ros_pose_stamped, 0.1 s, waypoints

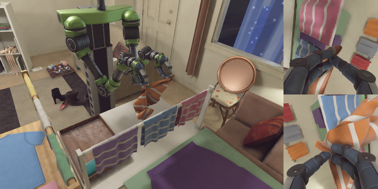R 677 -74 460, 83 1 -56, -55 16 -82, 0, tips 0 -7 146, 12 9 147, -12 7 148. L 677 98 462, 83 0 -56, 55 17 82, 0, tips 0 7 145, 12 -4 147, -12 -4 147. Base. Camera 1304 -609 1004, -63 50 -59, 60 80 5
right_pose: {position: {x: 0.6774, y: -0.0735, z: 0.4604}, orientation: {x: -0.574, y: 0.671, z: -0.302, w: 0.358}}
right_gripper: {position: 0.0000}
right_thumb: {thumb_x: 0.0000, thumb_y: -0.0073, thumb_z: 0.1464}
right_index: {index_x: 0.0115, index_y: 0.0090, index_z: 0.1468}
right_middle: {middle_x: -0.0115, middle_y: 0.0067, middle_z: 0.1478}
left_pose: {position: {x: 0.6770, y: 0.0978, z: 0.4616}, orientation: {x: 0.568, y: 0.676, z: 0.302, w: 0.358}}
left_gripper: {position: 0.0000}
left_thumb: {thumb_x: 0.0000, thumb_y: 0.0071, thumb_z: 0.1454}
left_index: {index_x: 0.0115, index_y: -0.0044, index_z: 0.1466}
left_middle: {middle_x: -0.0115, middle_y: -0.0036, middle_z: 0.1472}
base: {forward: 0.0000, left: 0.0000, turn_left: 0.000}

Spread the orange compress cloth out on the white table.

right_pose: {position: {x: 0.6774, y: -0.0835, z: 0.4604}, orientation: {x: -0.571, y: 0.673, z: -0.301, w: 0.361}}
right_thumb: {thumb_x: 0.0000, thumb_y: 0.0002, thumb_z: 0.1429}
right_index: {index_x: 0.0115, index_y: 0.0044, index_z: 0.1447}
right_middle: {middle_x: -0.0115, middle_y: 0.0003, middle_z: 0.1448}
left_pose: {position: {x: 0.6769, y: 0.0986, z: 0.4623}, orientation: {x: 0.567, y: 0.677, z: 0.304, w: 0.357}}
left_thumb: {thumb_x: 0.0000, thumb_y: -0.0154, thumb_z: 0.1329}
left_index: {index_x: 0.0115, index_y: 0.0129, index_z: 0.1375}
left_middle: {middle_x: -0.0115, middle_y: 0.0142, middle_z: 0.1379}
